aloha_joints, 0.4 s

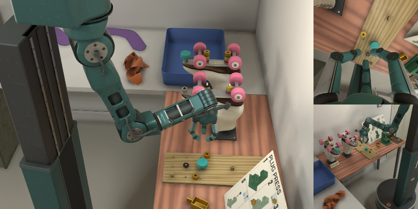R joints -32 9 94 35 -83 121, 373 260 150, 0 0 -100, 7 -100 0, 27, tips 0 -22 152, 19 11 153, -19 11 153. Torso joints 830. Base. Camera 466 -884 1261, -18 75 -64, 98 22 -2
[-0.565, 0.163, 1.646, 0.607, -1.450, 2.106, 0.18, 0.000, -0.022, 0.152, 0.019, 0.011, 0.153, -0.019, 0.011, 0.153, 0.830, 0.000, 0.000, 0.000]

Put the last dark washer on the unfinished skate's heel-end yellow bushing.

[-0.530, 0.012, 1.572, 0.652, -1.325, 1.902, 0.18, 0.000, -0.021, 0.152, 0.018, 0.010, 0.153, -0.019, 0.010, 0.153, 0.830, 0.000, 0.000, 0.000]
